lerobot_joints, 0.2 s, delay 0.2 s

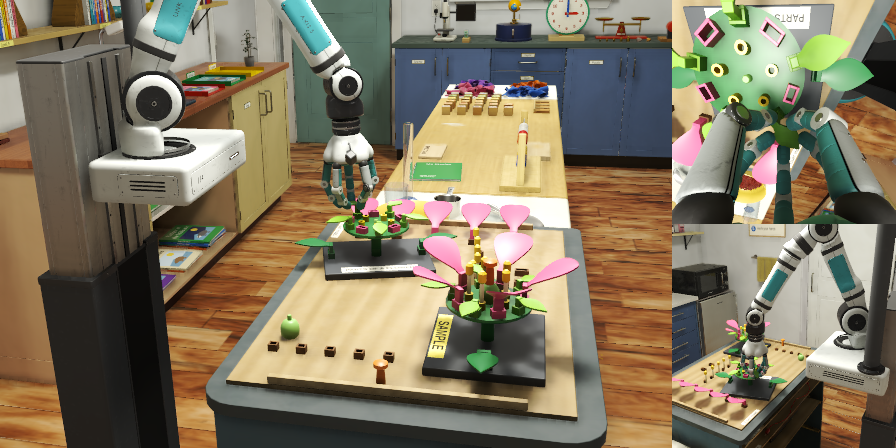R joints -26 16 132 -4 29 -113, 415 166 126, 5 -1 -100, -79 61 -5, 37, tips 0 -27 146, 18 -6 144, 16 21 147, -16 21 147, -18 -7 144. Torso joints 786. Base. Camera 770 -1396 634, -23 92 -33, 97 23 -3
{"j1.pos": -26.1, "j2.pos": 15.9, "j3.pos": 132.5, "j4.pos": -3.7, "j5.pos": 29.0, "j6.pos": -113.1, "grip.pos": 24, "thumb_x.pos": 0.0, "thumb_y.pos": -26.7, "thumb_z.pos": 146.4, "index_x.pos": 17.7, "index_y.pos": -6.5, "index_z.pos": 144.1, "middle_x.pos": 15.8, "middle_y.pos": 21.2, "middle_z.pos": 146.8, "ring_x.pos": -16.3, "ring_y.pos": 21.2, "ring_z.pos": 146.9, "little_x.pos": -17.8, "little_y.pos": -6.7, "little_z.pos": 143.6, "t1.pos": 785.9, "forward.pos": 0.0, "left.pos": 0.0, "turn_left.pos": 0.0}

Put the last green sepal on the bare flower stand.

{"j1.pos": -26.1, "j2.pos": 17.0, "j3.pos": 132.5, "j4.pos": -3.8, "j5.pos": 27.9, "j6.pos": -113.0, "grip.pos": 14, "thumb_x.pos": 0.0, "thumb_y.pos": -14.9, "thumb_z.pos": 140.9, "index_x.pos": 10.6, "index_y.pos": -4.4, "index_z.pos": 140.4, "middle_x.pos": 4.3, "middle_y.pos": 9.8, "middle_z.pos": 139.4, "ring_x.pos": -4.8, "ring_y.pos": 10.7, "ring_z.pos": 140.3, "little_x.pos": -10.1, "little_y.pos": -4.7, "little_z.pos": 139.7, "t1.pos": 785.8, "forward.pos": -0.2, "left.pos": -0.2, "turn_left.pos": 0.0}
